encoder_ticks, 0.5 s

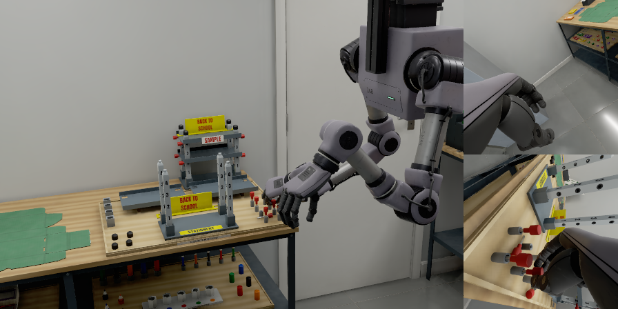R joints -26 3 94 -58 -50 35, 279 -416 910, -17 -65 -74, 97 -26 0, 12, tips 15 34 125, 22 62 125, 5 60 126, -11 40 65, -27 38 59. L joints 13 12 127 11 -102 7, 480 310 1185, 0 0 -100, -100 0 0, 38, tips 15 -21 124, 23 -73 125, 5 -73 125, -13 -74 122, -34 -74 109. Torso joints 661. Base. Camera 947 1412 1738, -25 -92 -31, -96 28 -4
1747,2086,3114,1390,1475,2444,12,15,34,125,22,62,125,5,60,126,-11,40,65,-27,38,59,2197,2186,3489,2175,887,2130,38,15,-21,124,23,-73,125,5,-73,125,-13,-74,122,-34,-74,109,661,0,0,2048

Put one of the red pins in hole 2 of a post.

1732,2086,3204,1437,1432,2374,0,16,50,119,21,54,123,5,52,122,-11,40,59,-27,38,55,2198,2186,3488,2174,887,2129,38,15,-20,124,23,-73,125,5,-73,125,-14,-74,122,-34,-74,109,661,0,0,2048
